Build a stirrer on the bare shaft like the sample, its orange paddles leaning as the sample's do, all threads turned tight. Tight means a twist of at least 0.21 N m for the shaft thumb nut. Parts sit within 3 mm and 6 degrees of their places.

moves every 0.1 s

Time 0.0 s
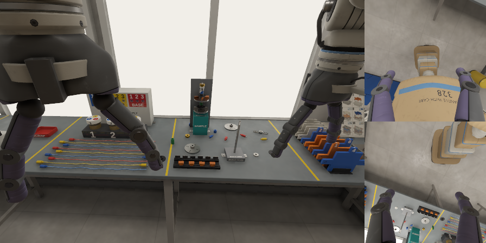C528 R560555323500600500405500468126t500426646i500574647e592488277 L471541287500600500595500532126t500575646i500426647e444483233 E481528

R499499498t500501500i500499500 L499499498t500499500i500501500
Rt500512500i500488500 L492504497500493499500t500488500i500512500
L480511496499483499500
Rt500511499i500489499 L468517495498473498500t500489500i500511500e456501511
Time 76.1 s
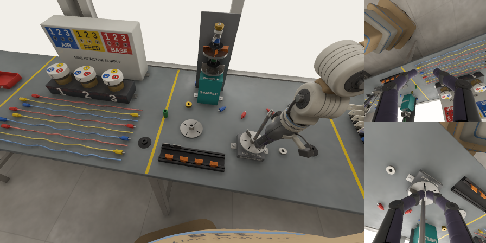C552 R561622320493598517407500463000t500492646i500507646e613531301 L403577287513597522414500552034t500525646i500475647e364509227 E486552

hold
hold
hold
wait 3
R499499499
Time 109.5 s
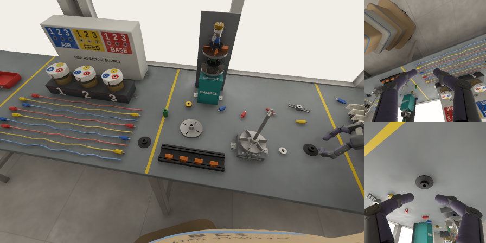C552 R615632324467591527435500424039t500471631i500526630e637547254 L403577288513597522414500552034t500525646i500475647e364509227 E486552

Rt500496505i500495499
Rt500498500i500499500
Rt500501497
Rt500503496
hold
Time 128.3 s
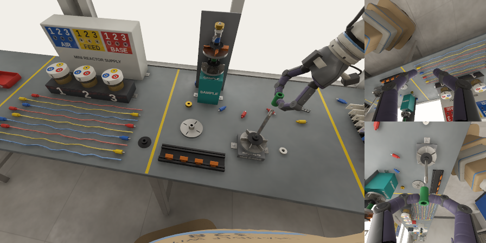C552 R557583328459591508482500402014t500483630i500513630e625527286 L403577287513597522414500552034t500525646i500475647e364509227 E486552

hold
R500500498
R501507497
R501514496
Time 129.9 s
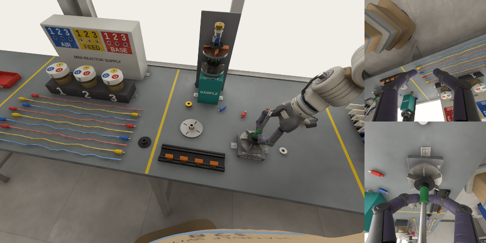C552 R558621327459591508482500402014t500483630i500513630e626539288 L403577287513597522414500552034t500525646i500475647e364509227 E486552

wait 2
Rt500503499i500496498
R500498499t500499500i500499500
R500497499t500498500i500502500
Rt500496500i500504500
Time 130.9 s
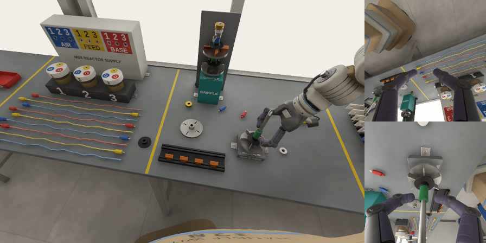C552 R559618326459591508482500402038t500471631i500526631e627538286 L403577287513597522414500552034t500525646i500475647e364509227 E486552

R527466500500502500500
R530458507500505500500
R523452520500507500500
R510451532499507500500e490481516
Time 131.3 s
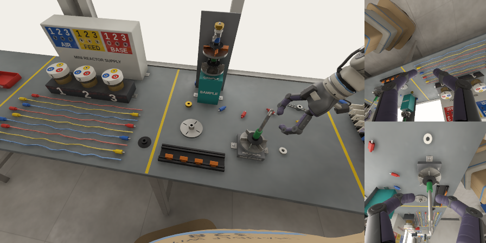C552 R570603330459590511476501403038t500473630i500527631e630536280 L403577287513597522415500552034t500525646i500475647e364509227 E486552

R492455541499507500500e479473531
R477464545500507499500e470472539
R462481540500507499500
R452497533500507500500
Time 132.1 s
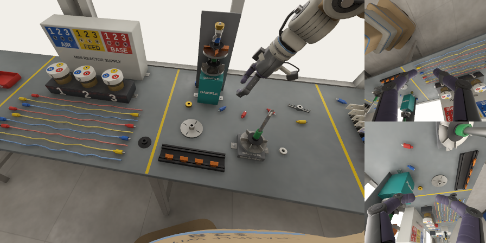C552 R540598355463591517457500410038t500473630i500527631e606528306 L403577287513597522414500552034t500525646i500475647e364509227 E486552

R451542492501508501500
R455543489501507501500
R455545487501507501500e464524519
R458544486501507501500e464524515
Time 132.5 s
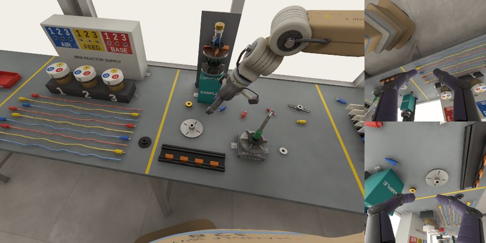C552 R521616352464591522448500415038t500473630i500527631e593537314 L403577287513597522414500552034t500525646i500475647e364509227 E486552

R463540486501507501500
R472531489500505500500
R485517492500503500500
R495506496
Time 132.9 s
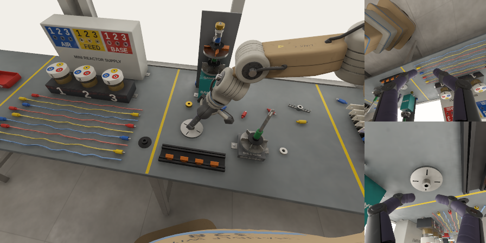C552 R509629348466591524442500419038t500473630i500527631e581544318 L403577287513597522414500552034t500525646i500475647e365509226 E486552

hold
hold
hold
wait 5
R502498499
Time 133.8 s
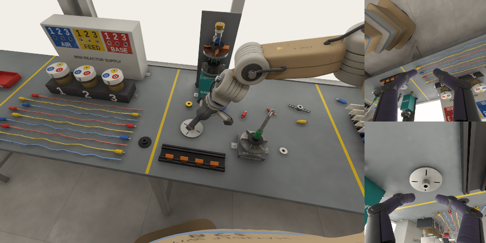C552 R509630348466591524441500419038t500473630i500527631e581545318 L403577287513597522414500552034t500525646i500475647e364509227 E486552

hold
R501499499
hold
R500501500
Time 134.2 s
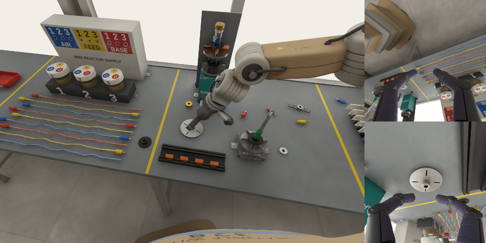C552 R509630348466591525441500419038t500473630i500527631e582545318 L403577287513597522414500552034t500525646i500475647e364509227 E486552

R497512502
R494523504
R495526503
R499520500
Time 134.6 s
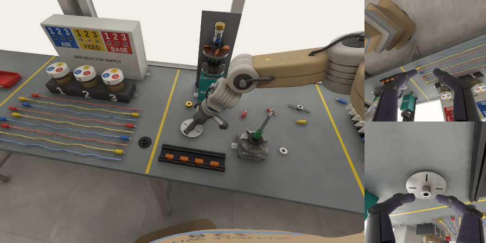C552 R507639349466591524442500419038t500473630i500527631e578550318 L403577287513597522414500552034t500525646i500475647e365509226 E486552

R501511499
R501503499
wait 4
R501499499
hold
hold
Rt500507500i500495500
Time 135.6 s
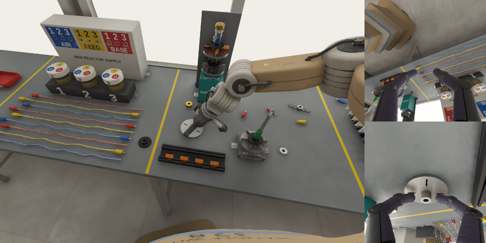C552 R507641349466591525441500419038t500473630i500527631e578552318 L403577287513597522414500552034t500525646i500475647e364509226 E486552

hold
Ri500495500
Ri500495500
Ri500495500
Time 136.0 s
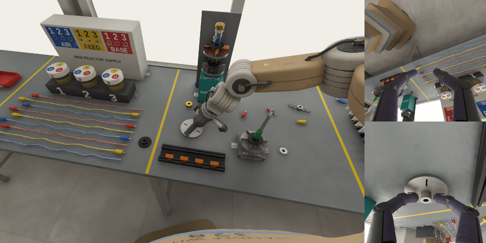C552 R507641349466591525441500419026t500479630i500522631e578552318 L403577287513597522414500552034t500525646i500475647e364509226 E486552

Rt500496500i500495500
Ri500495500
Rt500501499i500497499
Rt500509496i500489494
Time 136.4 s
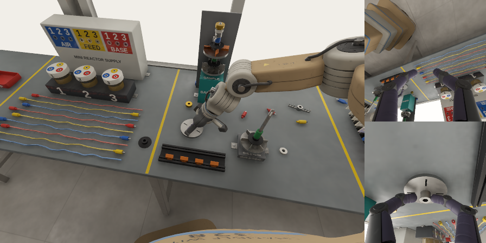C552 R507641349466591524441500419025t500477630i500518631e578552318 L403577287513597522414500552034t500525646i500475647e364509227 E486552

Rt500516492i500480487
Rt500517490i500475482
Ri500477484
R502493499500499500500t500517491i500475483
R505483500500497500500t500514493i500478487
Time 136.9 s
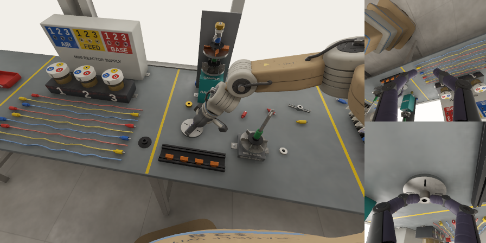C552 R507641349466591524442500419016t500482629i500515629e578552318 L403577287513597522414500552034t500525646i500475647e365509226 E486552

R512469502501494501500t500511495i500483491
R523458502500490501500t500512493i500481488
R533451503500488500500t500514491i500478485e532467493
R537448503500488500500t500515490i500476483e534465489
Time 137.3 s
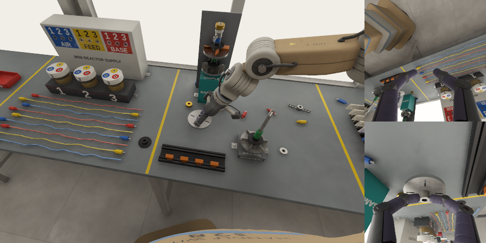C552 R515626350463591520452500412016t500482630i500515630e589542316 L403577287514597522415500552034t500525646i500475647e364509226 E486552

R539448502500488500500t500517488i500474480
R540449500500488500500
R540450499500489500500t500519488i500472480
R542449496499490500500
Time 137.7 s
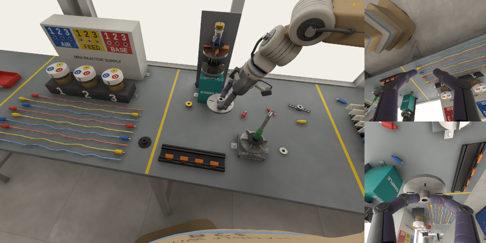C552 R531605351460590515467501405016t500483630i500515630e603530309 L403577287513597522415500552034t500525646i500475647e364509226 E486552

R543452492499490500500
R544456487500490499500
R542463482500491499500
R536472479500492500500
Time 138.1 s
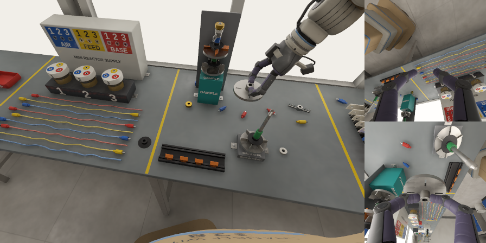C552 R549588346458591509480501402016t500483630i500515631e614524299 L403577287513597522415500552034t500525646i500475647e364509226 E486552

R525484482499494500500
R511492490
hold
hold
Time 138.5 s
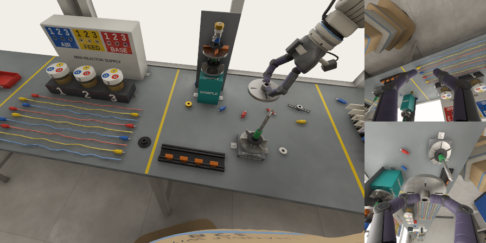C552 R555584342458590506485500401016t500483630i500515631e618524295 L403577287513597522414500552034t500525646i500475647e364509227 E486552

R500498499
hold
hold
hold
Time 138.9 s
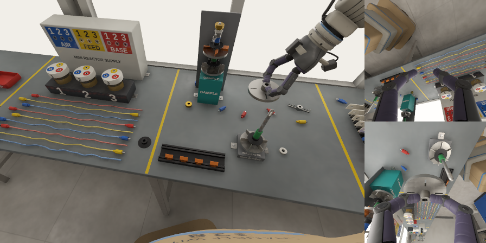C552 R555585342458591506486500401016t500483630i500515631e618524295 L403577287513597522414500552034t500525646i500475647e364509227 E486552

hold
hold
hold
R499497498
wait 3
R502498487500499501500
R505499476500499502500
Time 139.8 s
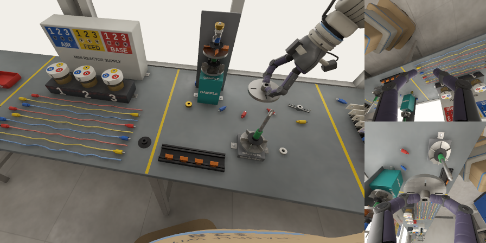C552 R555585340458590506486500401016t500483630i500515631e619524294 L403577287513597522414500552034t500525646i500475647e364509226 E486552

R507500469500499503500
R507501470499498503500
R505505475
R503510483499499501500
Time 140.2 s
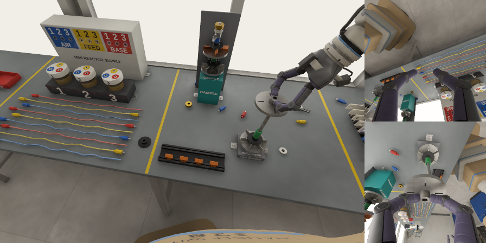C552 R557586329454589504488499401016t500483630i500515631e626529286 L403577287513597522415500552034t500525646i500475647e364509227 E486552

R501514492
R500518497
R500527499e500506501
R499534498e501507501
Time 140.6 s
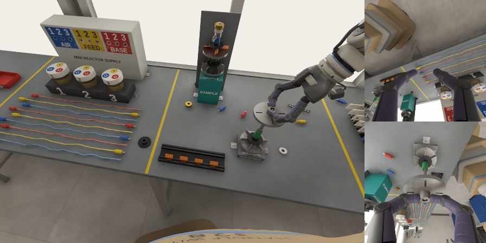C552 R558593327454589504488498401016t500483630i500515631e627532285 L403577287513597522414500552034t500525646i500475647e364509227 E486552

R499537499e499508503
R499536499
R499527498
R499517498
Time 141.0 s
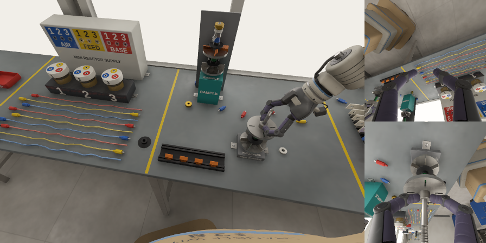C552 R558610327454589504488498401016t500483630i500515631e627536286 L403577287513597522414500552034t500525646i500475647e364509227 E486552

R499506498
R499501499
hold
hold
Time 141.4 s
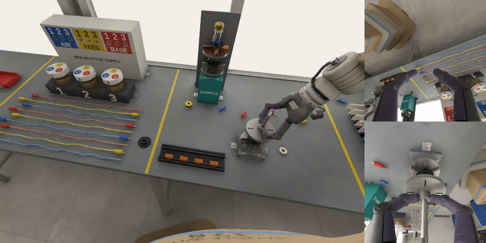C552 R558612327454589504488498401016t500483630i500515631e627536286 L403577287513597522414500552034t500525646i500475647e364509227 E486552

R499499499t500515491i500477485
R499500499t500505497i500491496
Rt500499500i500501500
Rt500497500i500503500
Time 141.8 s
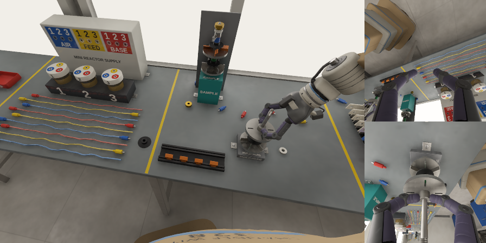C552 R558613327454589504488498401017t500482630i500516631e627536286 L403577287513597522414500552034t500525646i500475647e364509227 E486552

Rt500495500i500506500
Rt500488501i500513500
Rt500490500i500512499
R501497498t500495500i500507499
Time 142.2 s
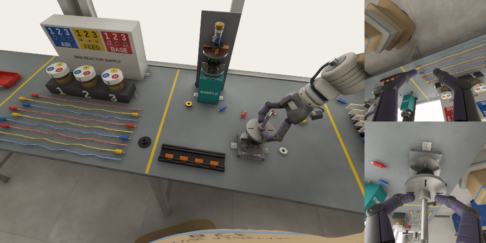C552 R558613327454589504488498401039t500471630i500527631e627536286 L403577287513597522415500552034t500525646i500475647e364509227 E486552

R503492498
R505486498i500499500
R510484498t500501500
R513485497
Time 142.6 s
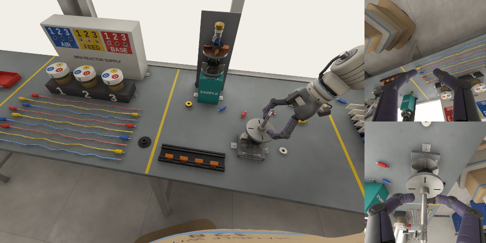C552 R561608327454589504488498401038t500472630i500527630e628536284 L403577287513597522415500552034t500525646i500475647e364509227 E486552

R510490498
hold
hold
hold
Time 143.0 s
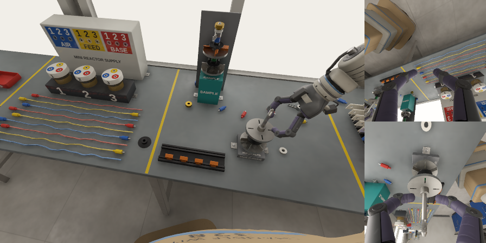C552 R562606327454589504488498401038t500472630i500527630e629536282 L403577287513597522414500552034t500525646i500475647e364509227 E486552

hold
Rt500495506i500505506
Rt500483513i500520514
Rt500467516i500536516
Rt500460510i500540510
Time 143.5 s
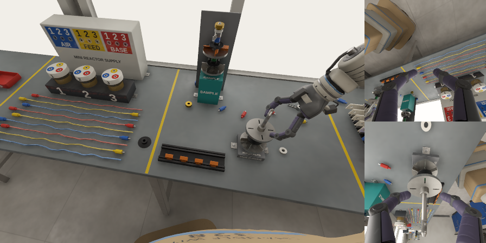C552 R562606327454589504488498401072t500456643i500545644e629536282 L403577287513597522414500552034t500525646i500475647e364509227 E486552

hold
Rt500484499i500514499
hold
hold
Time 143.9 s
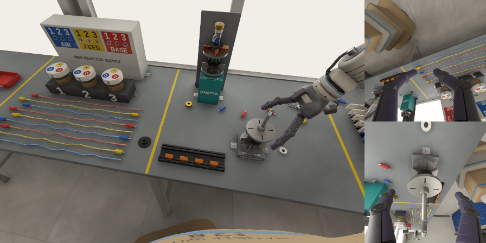C552 R562606327454589504488498401126t500426646i500573647e629536282 L403577287513597522414500552034t500525646i500475647e364509227 E486552

R490487496500501495500t500505500i500494500
R480476493499502490500t500513500i500488500
R469472490499502489500i500488500
R462477487499502491500t500510500i500489500
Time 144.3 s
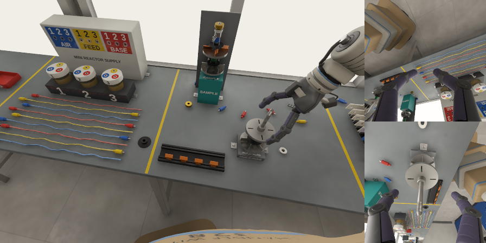C552 R556599325463593504486499401110t500437647i500563647e624530289 L403577287513597522414500552034t500525646i500475647e364509227 E486552

R459494482500501493500t500506500i500489500e468479532
R460512479499501494500t500505500i500488500
R463528478499501495500t500505500i500488500
R466538478499501495500t500506500i500488500
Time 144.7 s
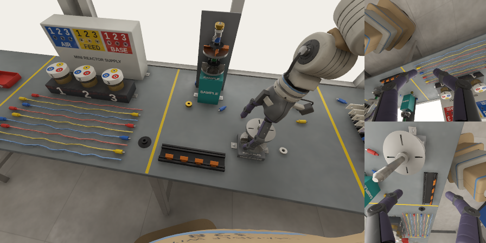C552 R539603317473596504484499401089t500444647i500550647e609525303 L403577287513597522414500552034t500525646i500475647e364509227 E486552

R470544479500501495500t500507500i500488500
R473545480500501496500t500508500i500488500
R478540483500501497500t500508500i500488500
R483532486500501498500t500508500i500488500e467518514
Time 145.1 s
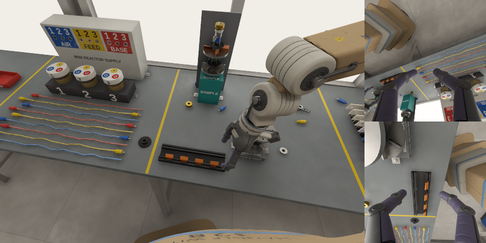C552 R528622309480598503483500402067t500453647i500536647e591533315 L403577287513597522414500552034t500525646i500475647e365509227 E486552

R492517492500500499500t500508500i500488500e481510507
Rt500508500i500488500
R501499499t500511500i500494500
Rt500512500i500494500
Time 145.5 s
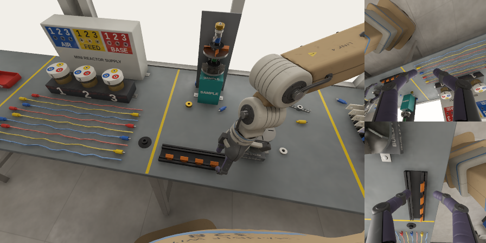C552 R526627307481598503483500402044t500463647i500524647e586536317 L403577287513597522415500552034t500525646i500475647e364509227 E486552

Rt500513500
Rt500510500i500499500
Rt500508498i500487496
Rt500505500i500499500
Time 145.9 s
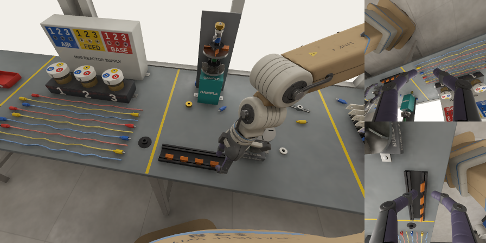C552 R526627307481598503483500402026t500477646i500520646e586536317 L403577287513597522414500552034t500525646i500475647e364509227 E486552

R502499500t500508497i500489496
Rt500501500i500505501
Ri500504501
R501499499
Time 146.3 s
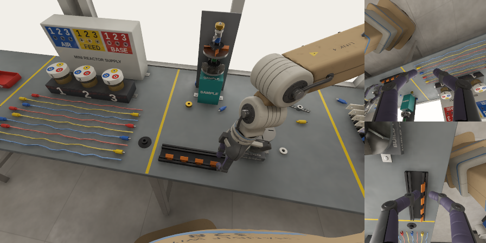C552 R526627308481598503483500402019t500481645i500517645e586536317 L403577287513597522414500552034t500525646i500475647e364509227 E486552

Rt500499501
hold
R499505500
R495517503
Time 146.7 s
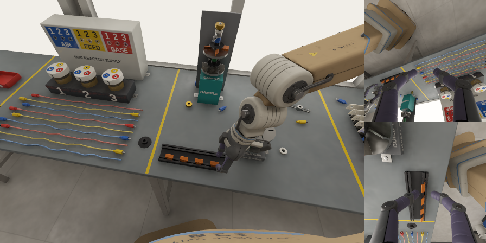C552 R526627308481598503483500402023t500480646i500519646e586536317 L403577287513597522414500552034t500525646i500475647e364509227 E486552

R494523503
R497521501
R500514500
hold
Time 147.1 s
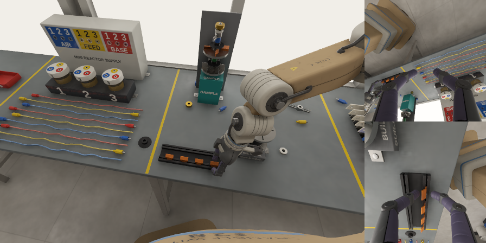C552 R524636309481598503483500402023t500480646i500519646e584543318 L403577287513597522414500552034t500525646i500475647e365509227 E486552

hold
hold
Rt500505500i500496500
hold
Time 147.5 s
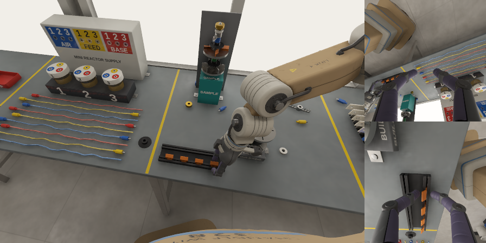C552 R524637309481598503483500402020t500482646i500518646e584544318 L403577287513597522414500552034t500525646i500475647e364509227 E486552

Rt500505500i500496500
Rt500505500i500496500
Rt500505500i500496500
Rt500505500i500496500
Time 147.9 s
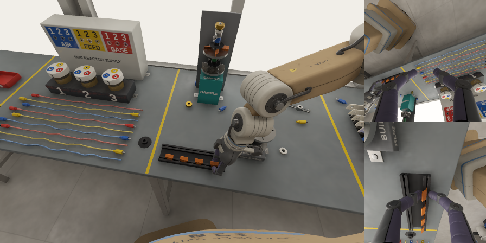C552 R524637309481598503483500402009t500488646i500513646e584544318 L403577287513597522414500552034t500525646i500475647e364509227 E486552

Rt500505500i500496500
Rt500505500i500496500
Rt500505500i500495500
Rt500503498i500495498
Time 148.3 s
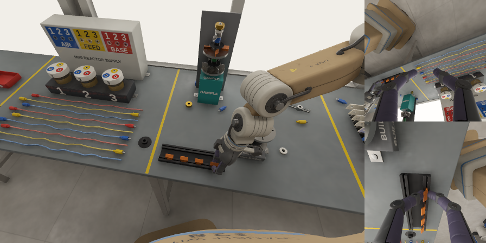C552 R524636309481598503483500402002t500493647i500511647e584543318 L403577287513597522414500552034t500525646i500475647e364509227 E486552

Rt500507495i500486493
Rt500512493i500479489
R501494500t500513493i500478488
R501483500
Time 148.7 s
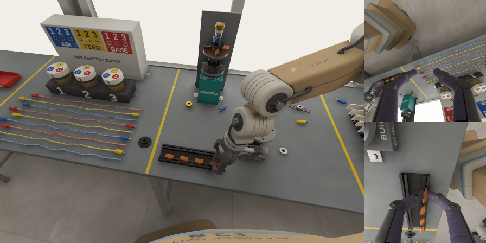C552 R524635309481598503483500402000t500495644i500509645e584543318 L403577287513597522414500552034t500525646i500475647e364509227 E486552

R503469500i500480490
R507457501t500511495
R515449502e519461491
R523446502e528459484
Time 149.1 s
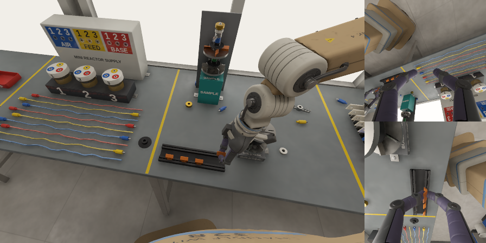C552 R528617309481598504483500402000t500495645i500508645e589532316 L403577287514597522415500552034t500525646i500475647e365509227 E486552

R531445503
R537448505
R542450506
R546453508499499499500e542479461
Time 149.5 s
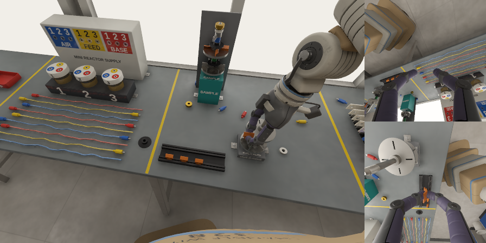C552 R541598312480598504482501402000t500495645i500509645e607519304 L403577287514597522415500552034t500525646i500475647e364509227 E486552

R548460509e535481460
R549467512500499499500e531490463
R546481513e524503473
R540496514
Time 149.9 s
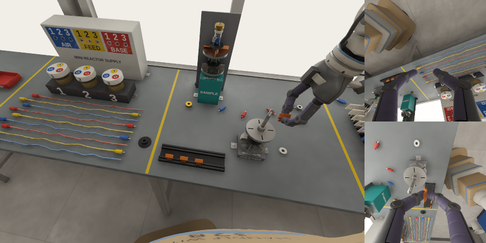C552 R561586317480598504484501401000t500495645i500509645e621516288 L403577287514597522415500552034t500525646i500475647e364509227 E486552

R527516514499499499500
R513534515
R503543514
R497543511501499499500
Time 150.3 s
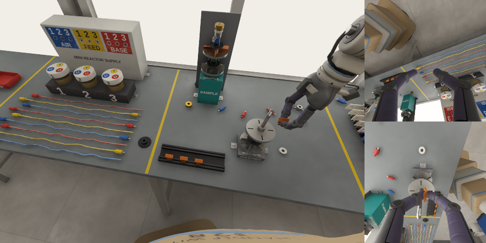C552 R567598323481598502485499401000t500495645i500508645e622523289 L403577288513597522414500552034t500525646i500475647e364509227 E486552

R495531506
R497515502
hold
hold
